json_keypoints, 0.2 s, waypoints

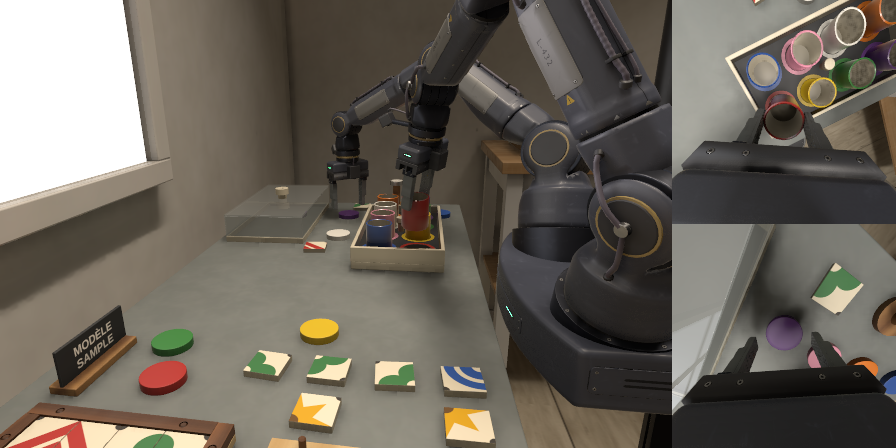R 521 -529 42, 0 0 -100, -80 -60 0, 77. L 328 -175 142, 13 -19 -97, -52 -85 10, 54. Base. Camera 320 740 366, 18 -94 -29, -98 -18 -3
{"right": {"points": [520.4, -528.8, 162.2, 559.9, -499.8, 42.3, 481.6, -557.8, 42.2]}, "left": {"points": [312.7, -152.2, 258.9, 308.8, -206.8, 145.8, 347.1, -143.4, 138.4]}, "base": [0.0, 0.0, 0.000]}

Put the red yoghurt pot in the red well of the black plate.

{"right": {"points": [520.6, -528.8, 162.1, 560.1, -499.9, 42.2, 481.8, -557.9, 42.0]}, "left": {"points": [307.3, -152.0, 224.1, 304.4, -204.5, 110.8, 340.3, -145.5, 103.8]}, "base": [-0.2, -0.1, 0.000]}
